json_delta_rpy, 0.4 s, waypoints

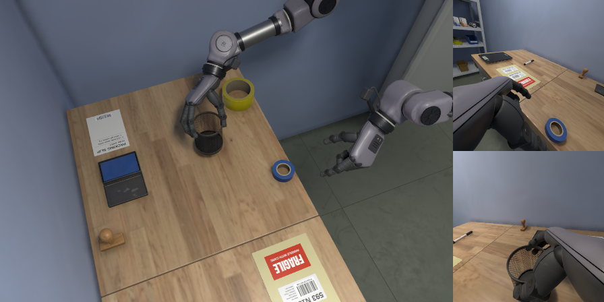R 560 6 107, -1 68 -74, 99 9 7, 72, tips 14 5 124, 24 91 125, 5 93 125, -14 88 122, -36 86 109. L 311 209 116, 56 -37 -74, -48 -87 7, 56, tips 15 2 125, 25 -94 126, 5 -44 74, -11 -40 66, -27 -37 59. Camera 719 578 925, -18 -50 -85, -94 35 -1

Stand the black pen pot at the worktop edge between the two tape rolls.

{"right": {"position": {"x": -93.4, "y": -0.2, "z": 2.3}, "rotation": {"roll": 0.4, "pitch": 0.1, "yaw": 6.3}, "grip": 0.59, "thumb": {"thumb_x": 3.0, "thumb_y": 27.8, "thumb_z": -2.0}, "index": {"index_x": -1.0, "index_y": -12.7, "index_z": 0.1}, "middle": {"middle_x": 0.0, "middle_y": -8.9, "middle_z": -0.1}, "ring": {"ring_x": -0.1, "ring_y": -2.6, "ring_z": 0.1}, "little": {"little_x": -0.4, "little_y": -0.1, "little_z": 0.0}}, "left": {"position": {"x": -0.2, "y": 0.0, "z": 0.0}, "thumb": {"thumb_x": 0.1, "thumb_y": -0.1, "thumb_z": 0.0}, "index": {"index_x": 0.1, "index_y": 0.6, "index_z": 0.0}, "middle": {"middle_x": 0.0, "middle_y": 0.1, "middle_z": -0.2}, "ring": {"ring_x": -0.2, "ring_y": 0.0, "ring_z": 0.1}, "little": {"little_x": -0.3, "little_y": -0.2, "little_z": -0.3}}}
